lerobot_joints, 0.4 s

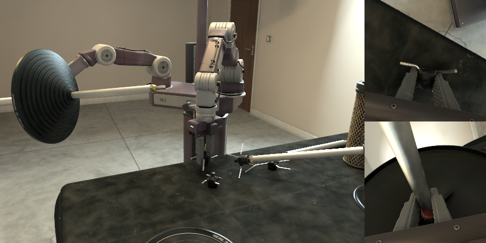R joints 31 69 55 100 80 153, 681 -268 237, 71 71 4, -7 12 -99, 22. L joints 4 49 81 0 50 55, 515 221 31, 0 0 -100, -86 50 0, 28. Torso joints 720. Camera 1355 500 465, -87 -37 -32, -40 92 0
{"right_j1.pos": 31.4, "right_j2.pos": 68.7, "right_j3.pos": 54.9, "right_j4.pos": 99.7, "right_j5.pos": 80.0, "right_j6.pos": 152.8, "right_grip.pos": 20, "left_j1.pos": 4.4, "left_j2.pos": 48.9, "left_j3.pos": 80.9, "left_j4.pos": 0.1, "left_j5.pos": 49.9, "left_j6.pos": 55.4, "left_grip.pos": 25, "t1.pos": 720.1}

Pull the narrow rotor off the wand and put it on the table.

{"right_j1.pos": 31.4, "right_j2.pos": 68.6, "right_j3.pos": 55.3, "right_j4.pos": 100.2, "right_j5.pos": 80.4, "right_j6.pos": 152.9, "right_grip.pos": 0, "left_j1.pos": 4.6, "left_j2.pos": 49.4, "left_j3.pos": 81.2, "left_j4.pos": 0.2, "left_j5.pos": 49.1, "left_j6.pos": 55.2, "left_grip.pos": 0, "t1.pos": 720.4}
